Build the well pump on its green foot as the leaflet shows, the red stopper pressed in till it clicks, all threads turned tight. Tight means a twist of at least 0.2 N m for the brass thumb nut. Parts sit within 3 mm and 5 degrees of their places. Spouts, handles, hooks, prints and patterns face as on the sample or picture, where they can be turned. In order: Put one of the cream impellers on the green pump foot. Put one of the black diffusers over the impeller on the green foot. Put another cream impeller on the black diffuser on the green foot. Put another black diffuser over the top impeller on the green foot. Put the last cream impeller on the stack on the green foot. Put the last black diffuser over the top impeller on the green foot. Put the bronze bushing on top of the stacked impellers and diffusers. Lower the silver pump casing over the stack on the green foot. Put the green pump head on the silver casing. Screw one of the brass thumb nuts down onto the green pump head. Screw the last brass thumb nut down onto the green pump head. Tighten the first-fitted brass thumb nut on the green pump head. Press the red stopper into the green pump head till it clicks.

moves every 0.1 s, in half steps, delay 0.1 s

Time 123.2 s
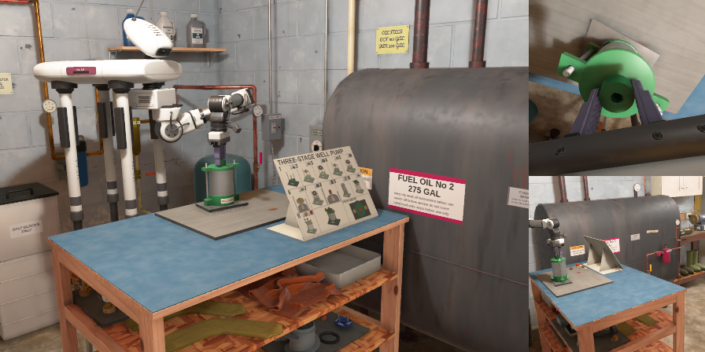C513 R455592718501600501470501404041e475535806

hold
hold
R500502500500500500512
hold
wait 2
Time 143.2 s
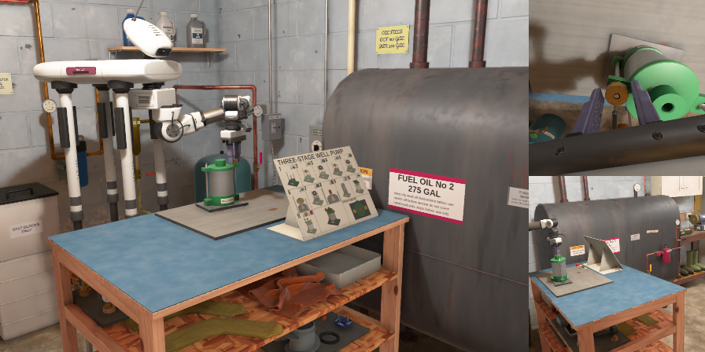C513 R468592727501600502476502403038e473541816

R500500500498388499500
R500500500498388499500
R500500500497388500500e493486502
R500500500497388500500e496494505
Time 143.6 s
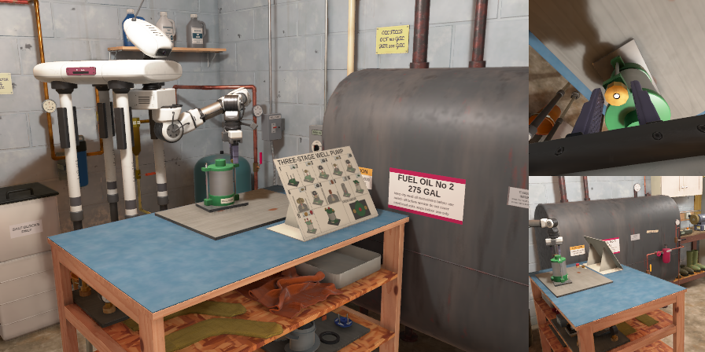C513 R468592727501600502547501412038e471534816

R500500500498388499500e503508502
R500500500500388500500e500498500
R500500500500388500500e503508500
R500500500498388499500e499498502
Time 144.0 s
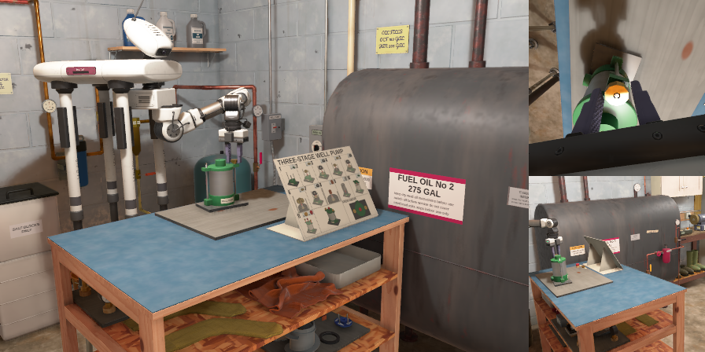C513 R468592727501600502599500485038e471534816

R500500500498388499500e503508500
R500500500500388500500e500496500
R500500500500388500500e500498500
R500500500498388499500e497496500
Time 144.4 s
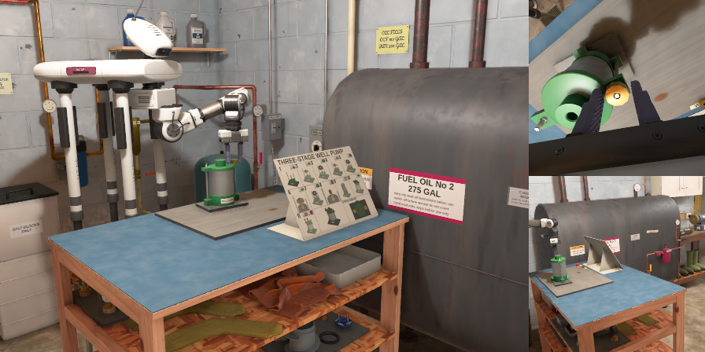C513 R468592727501600502578499562038e471534816

R500500500498388499500e500504500
R500500500498388499500e500500500
R500500500500388500500e503504500
R500500500500388500500e500500500
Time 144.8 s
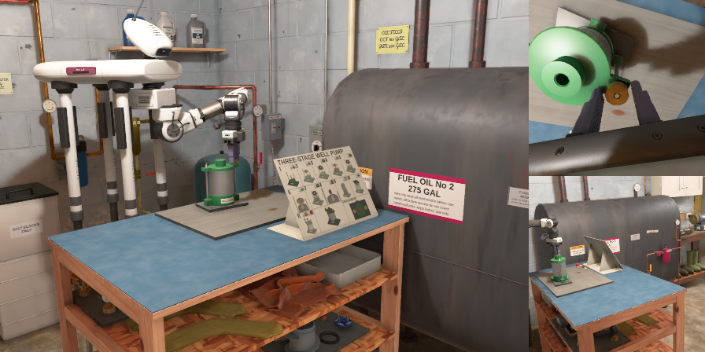C513 R468592727501600501517498598038e471534816

R500500500498388499500e500504500
R500500500498396499500e500502500
R500500500500434500500
hold
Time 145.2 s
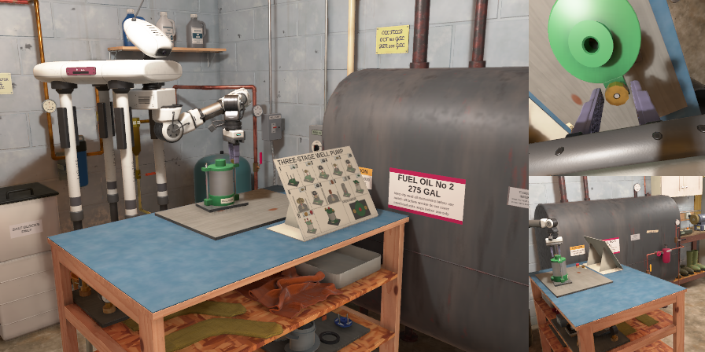C513 R468592727501600502450499586038e471534816

R500500500500496500500
hold
R500500500
R500500500500502500485
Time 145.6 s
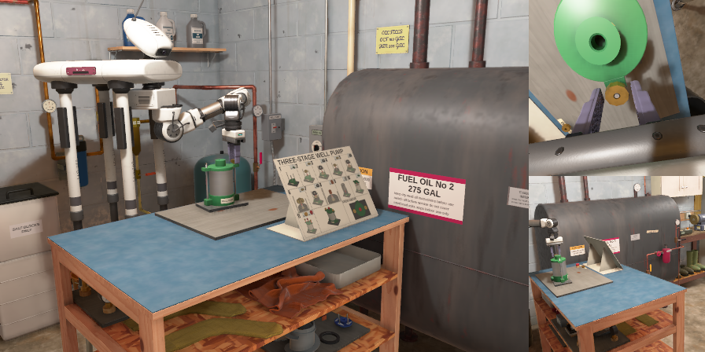C513 R468592727501600501449499586038e471534816

hold
R500500500500502500500
R500500500500508500500
R500500500500520500500
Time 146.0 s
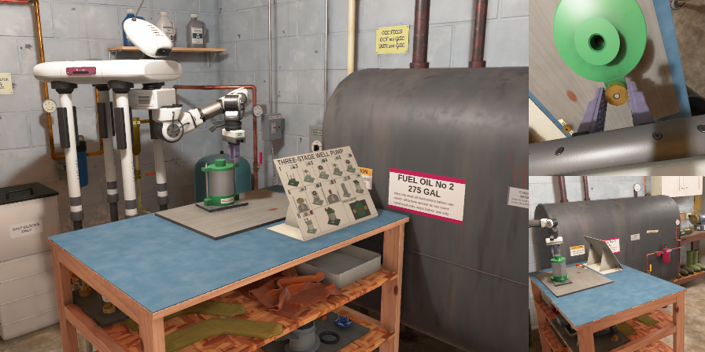C513 R468592727501600501452499588028e471534816

R500500500500556500500
R500500500500592500494e515542496
R500500500502608501500
R500500500502612501500
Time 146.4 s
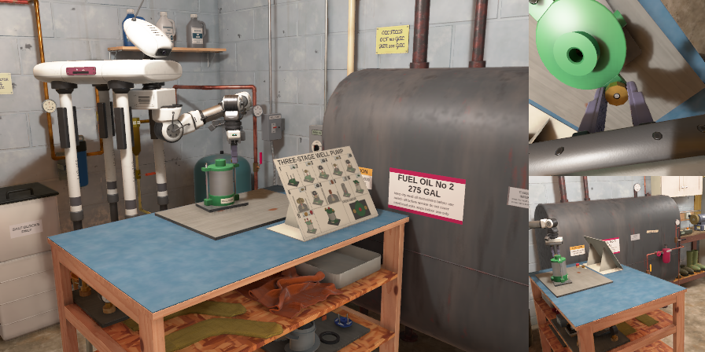C513 R468592727501600501517499598028e473541816

R500500500502612501500
R500500500500612500500
R500500500500612500500e502508497
R500500500501614498500
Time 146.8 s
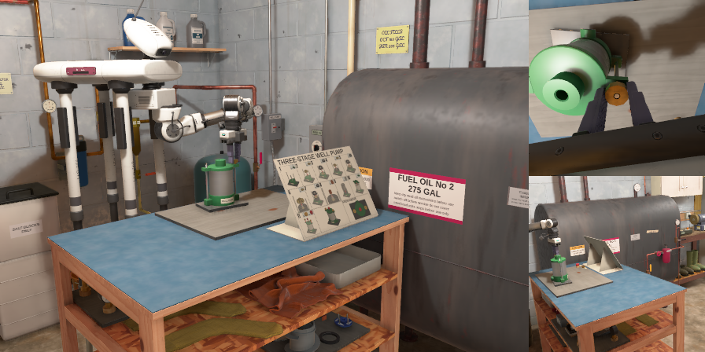C513 R468592727500600501578499562028e475547815

R500500500501614498500e500498500
R500500500503612500500e500496500
R500500500503612500500e501498498
R500500500502614501500e498492499
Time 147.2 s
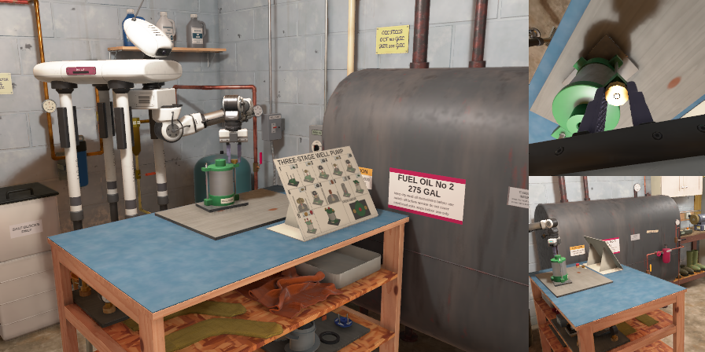C513 R468592727501600501596500474028e475547815

R500500500500614500500
R500500500500612500500e500502500
R500500500502612501500e500496500
R500500500502612501500e501500498
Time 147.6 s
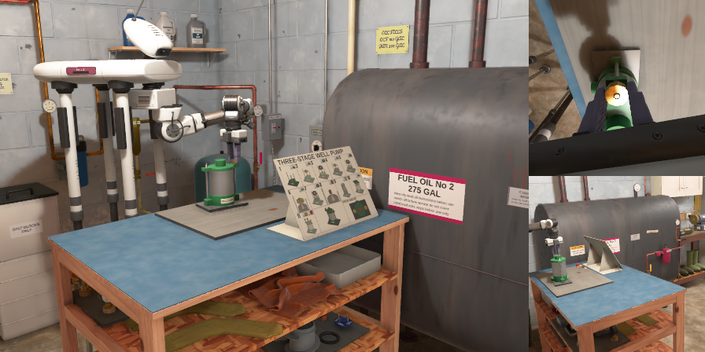C513 R468592727501600501554500416028e475547815

R500500500503612500500e500494497
R500500500503614500500
R500500500503614500500e501498496
R500500500503612500500e500492497
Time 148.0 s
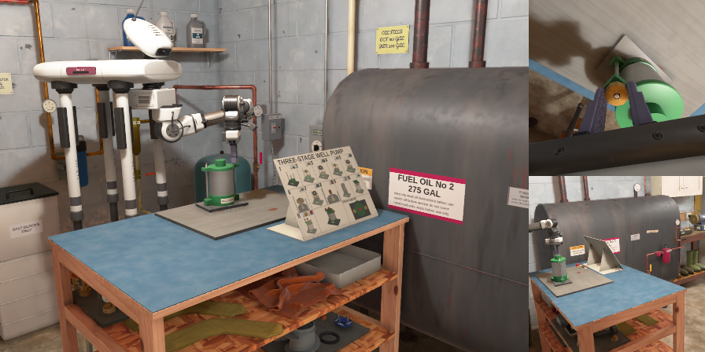C513 R468592727501600501474501403028e475548815

R500500500503612500500
R500500500503612500500e501496496
R500500500503614500500e500492497
R500500500501606498500
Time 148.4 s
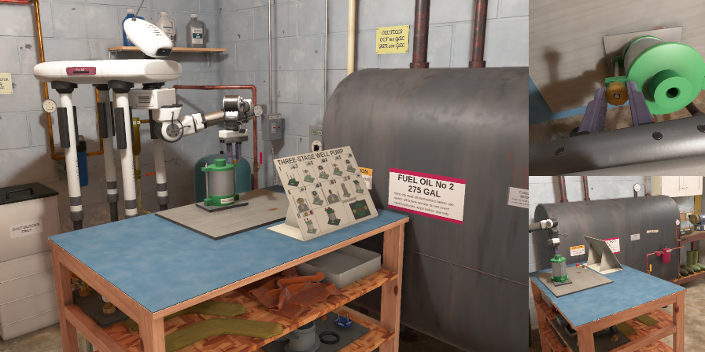C513 R468592727500600501412501453028e475548815

R500500500501566498500
R500500500501524498500
hold
hold
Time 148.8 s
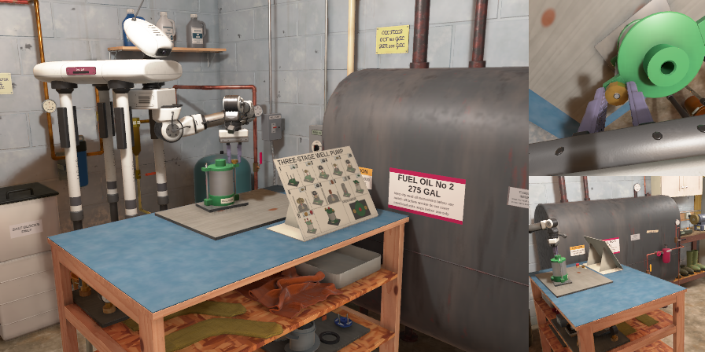C513 R468592727500600501402500481028e476550815

R500500500500500500510
R500500500500498500500
R500500500501492498500
R500500500501480498500
R501500498500444500500
R500500500498408499500
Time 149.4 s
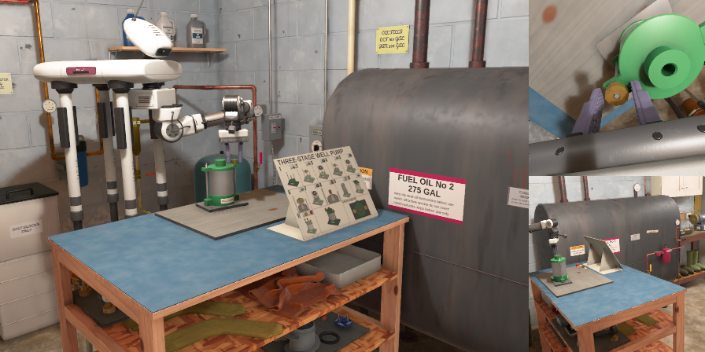C513 R468593727501600502405501470038e476548815

R500500500498392499500
R500500500500390500500
R500500500499388502500e484454505
R500500500498388499500
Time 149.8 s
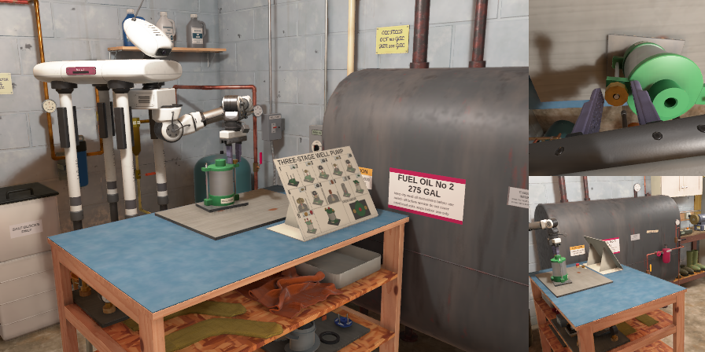C513 R468593727501600502454502411038e473540816

R500500500498388499500
R500498500498388499500e492478501
R500500500497388500500e496492502
R500500500497388500500e500504503
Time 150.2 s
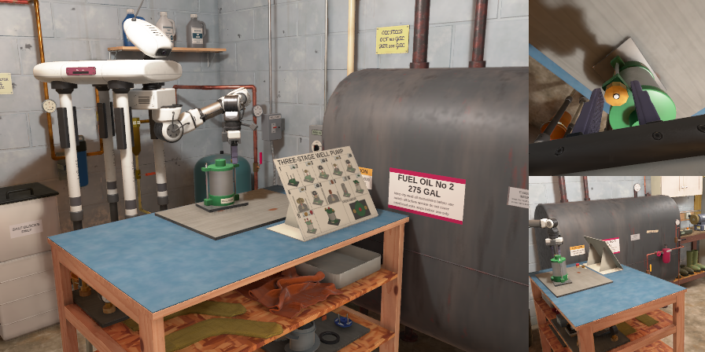C513 R468592727501600501544501410038e471534816

R500500500500388500500e502502501
R500500500500388500500e503506500
R500500500500388500500e500500500
R500500500498388499500e502504501
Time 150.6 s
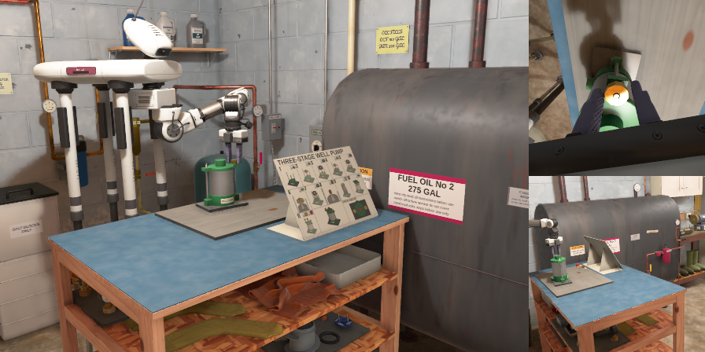C513 R468592727501600502596500471038e471534816

R500500500498388499500e500502500
R500500500498388499500e497494500
R500500500500388500500e500498500
R500500500500388500500e500496500
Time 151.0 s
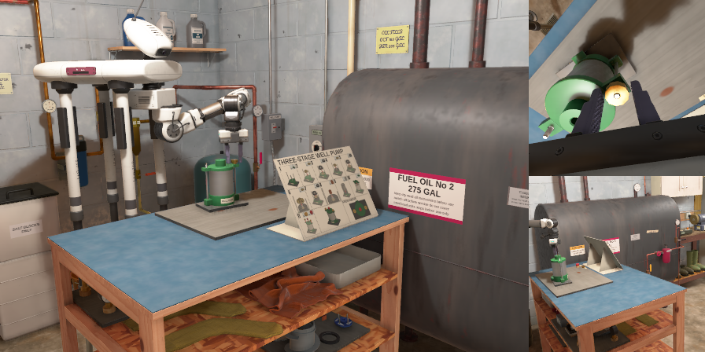C513 R468592727501600502586499551038e471534816

R500500500498388499500e502504501
R500500500498388499500e499500502
R500500500498388499500e502506501
R500500500500388500500
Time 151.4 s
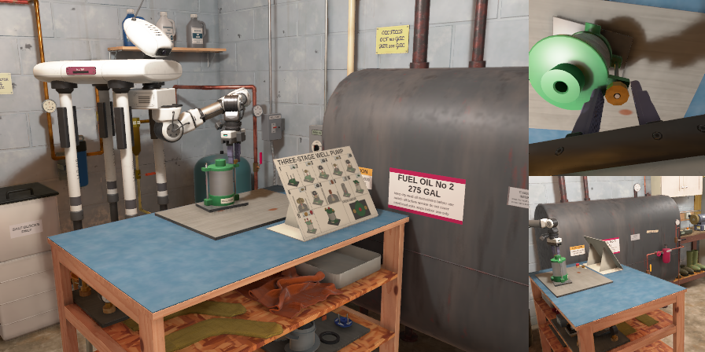C513 R468593727501600501531498595038e471534816

R500500500500388500500e500498500
R500500500500396500500e501502498
R500500500498434499500
hold
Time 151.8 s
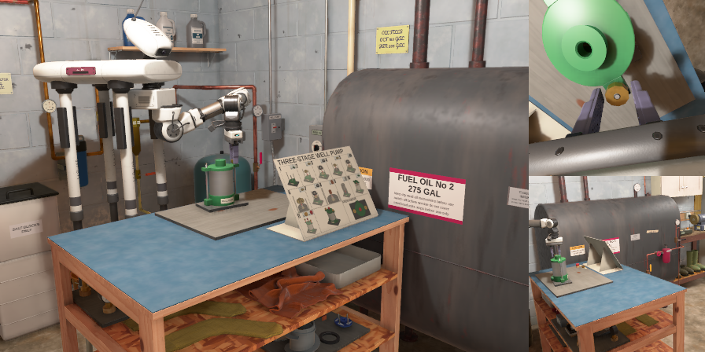C513 R468593727501600501454499589038e470533816

R500500500500496500500
hold
R500500500500500500485
R500500500500502500500
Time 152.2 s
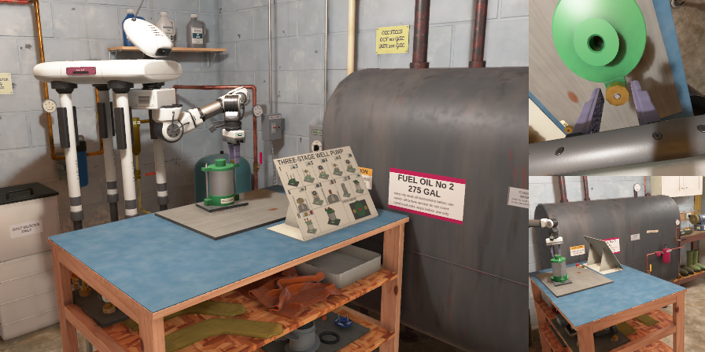C513 R468593727501600501452499588038e470533816

R500500500500504500500
R500500500500508500500
R500500500500520500500
R500500500500554500500
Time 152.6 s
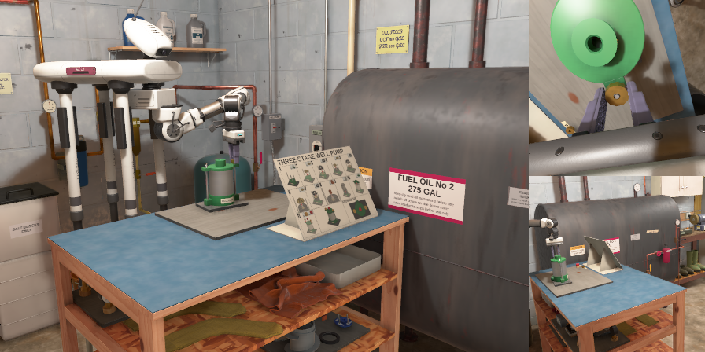C513 R468593727501600501459499591028e471534816

R500500500500590500500
R500500500502608501494e518546496
R500500500502610501500
R500500500502610501500
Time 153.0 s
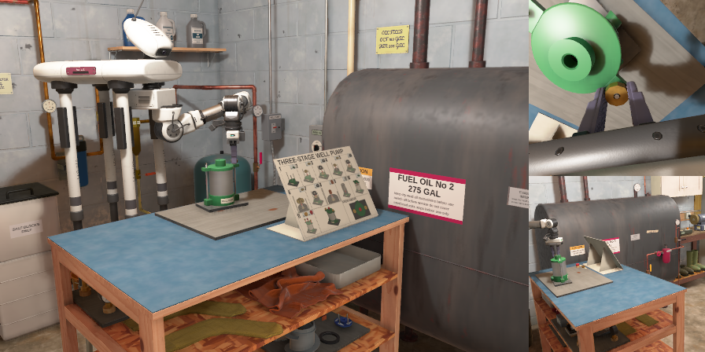C513 R468593727501600501520499598028e474542816

R501500498500612500500
R501500498500612500500
R500500500501612498500e501504498
R500500500501610498500
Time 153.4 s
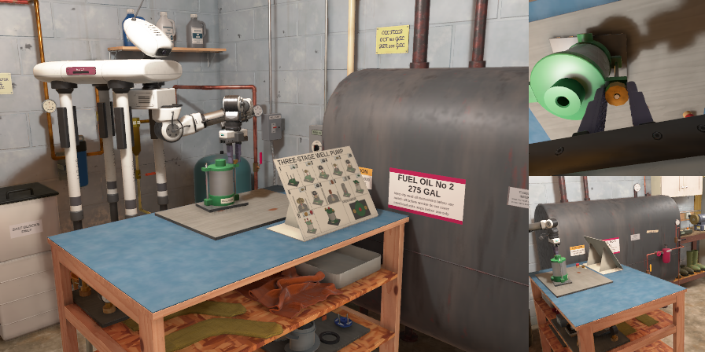C513 R468593727500600501590499543028e475548815

R500500500503610500500e498488499
R500500500503612500500e500492497
R500500500500612500500e501506498
R501500498500612500500e500500500
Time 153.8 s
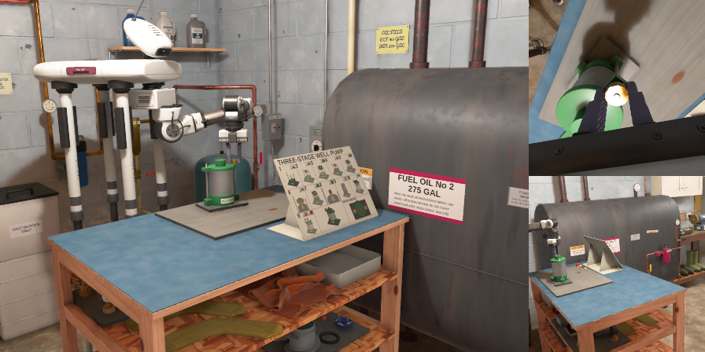C513 R468593727501600501593500464028e475548815

R500500500502612501500
R500500500502610501500e500498500
R500500500502610501500e498492499
R500500500502612501500
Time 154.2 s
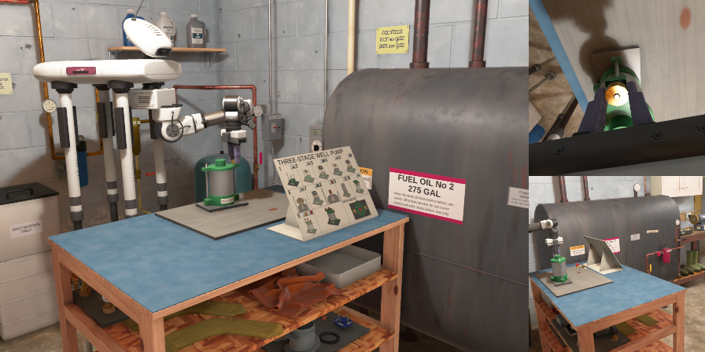C513 R468593727501600501547500412028e475547816

R500500500503612500500e501496496
R500500500503610500500e500492497
R500500500503610500500e498488499
R500500500503612500500e500492497
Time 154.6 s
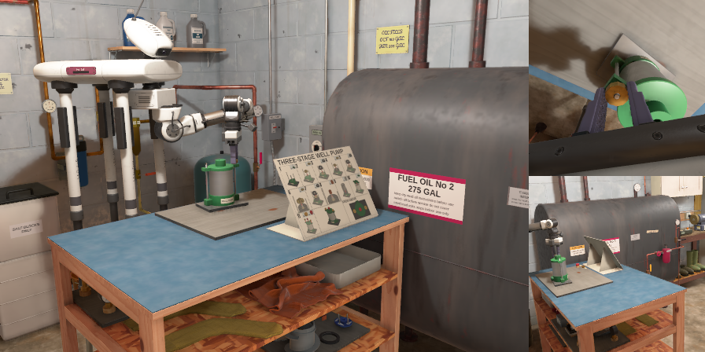C513 R468593727500600501467501405028e475548815

R500500500503604500500
R500500500501566498500
hold
R500500500501504498500
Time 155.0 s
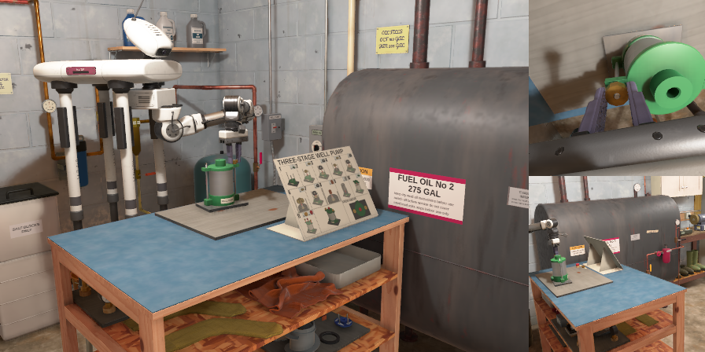C513 R468593727500600501420501440028e476549815

hold
R500500500501500498515
hold
hold
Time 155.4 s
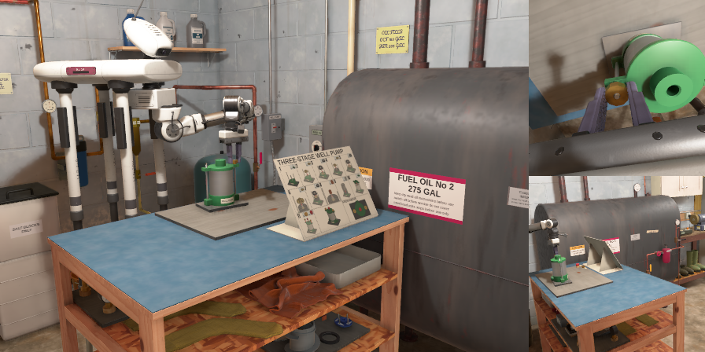C513 R468593727500600501419501441030e476549815

hold
R500498500
R503488500500500500500
R507476498500494500500e496476499
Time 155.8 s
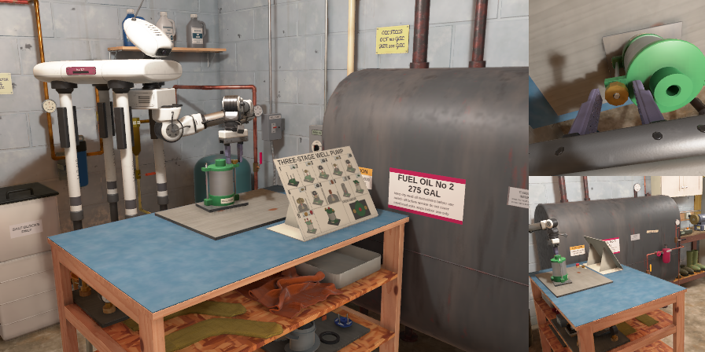C513 R468592727501600501419501441043e476549815

R523470493500466500500e486438499
R542472487500434500500e484428495
R553488483500412500500e492456487
R556508482498402499500e503488482
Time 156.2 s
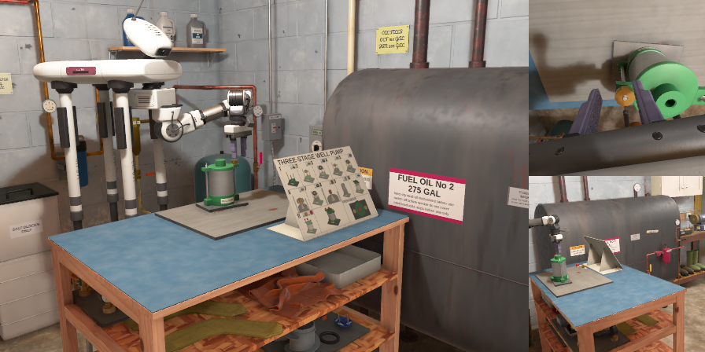C513 R476587724501600502451502413043e473537813

R553520483498398499500
R550522483498398499500
R546522485498398499500
R544522485498398499500
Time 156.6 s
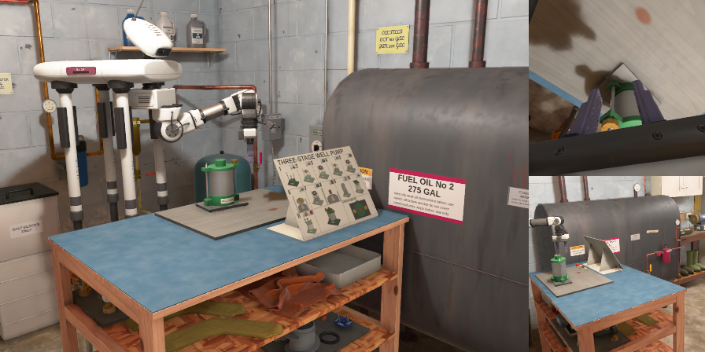C513 R487591721501600502524501403043e474535809

R541522486498398499500
R540522487498398499500e506500482
R540520487498398499500
R540522487498398499500e512516481
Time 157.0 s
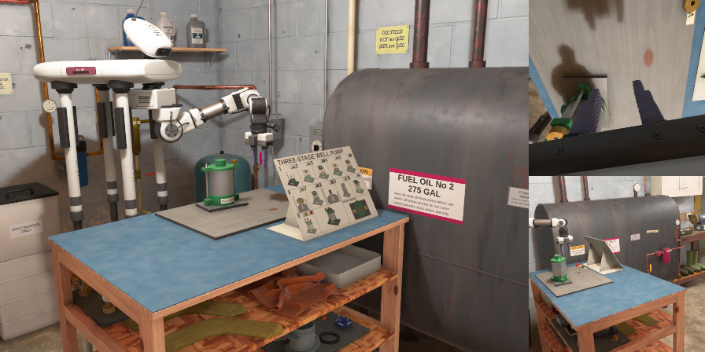C513 R496596718501600501584500446043e475534805

R540520487500396500500e513522482
R537520488500396500500e510514480
R537520488498398499500
R537520488498398499500
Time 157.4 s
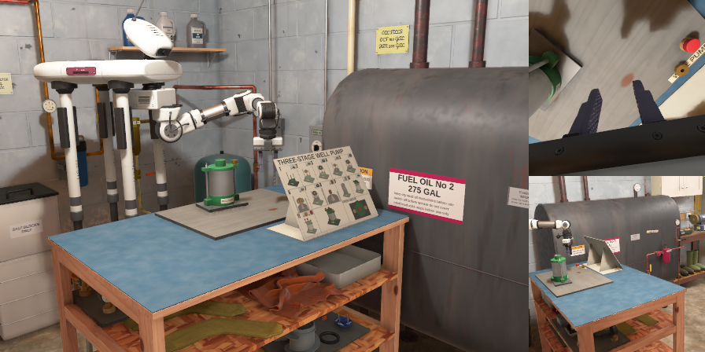C513 R505601715500600501596499528043e477537800

R538520489498398499500
R538520486501398498500
R538520486501398498500
R538518486498398499500
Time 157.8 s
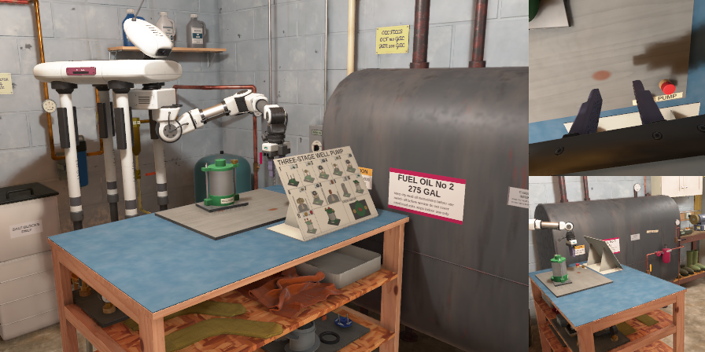C513 R513605712500600502551498586043e478535794

R538520489498398499500
R540522487498398499500
R541522486501398498500
R542522487501398498500
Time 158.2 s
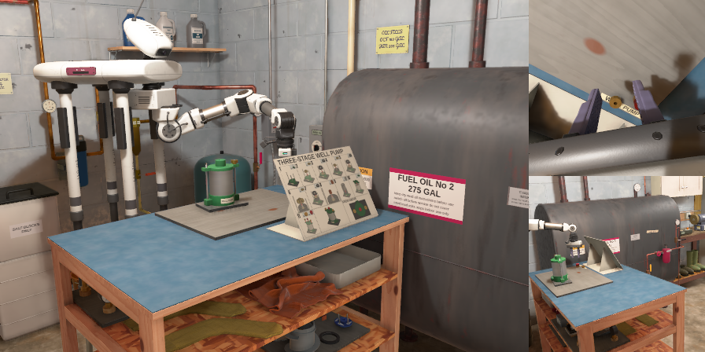C513 R520609709500600502487498599043e479536788

R542524487498398499500
R542526487498396499500
R544530485498396499500
R546534485501398498500
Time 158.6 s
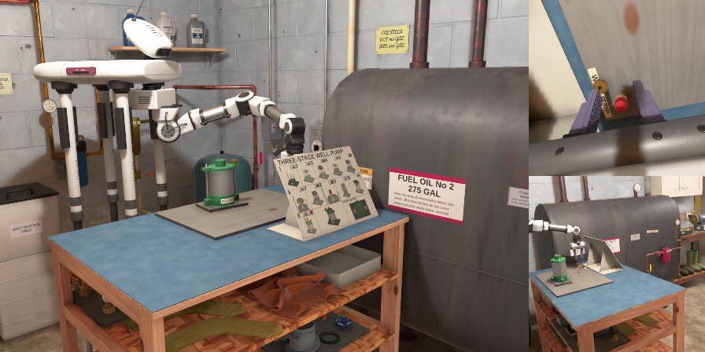C513 R530614706500600501422500562043e481539780

R544542485501402498500
R537546488498408499500
R526542492498434499500
R512532497500462500500
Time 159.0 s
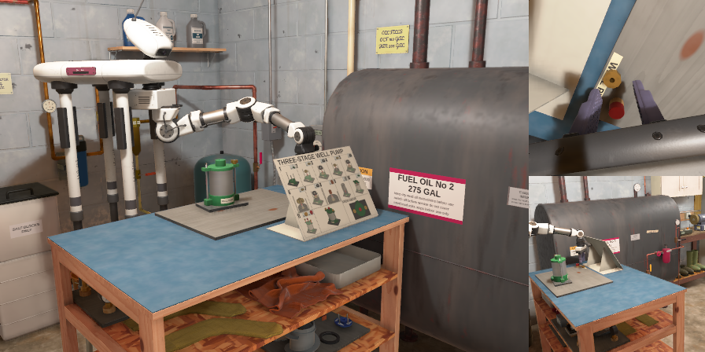C513 R538624704500600501400500501043e482545771

R504516498500482500500
hold
hold
hold
R500510500
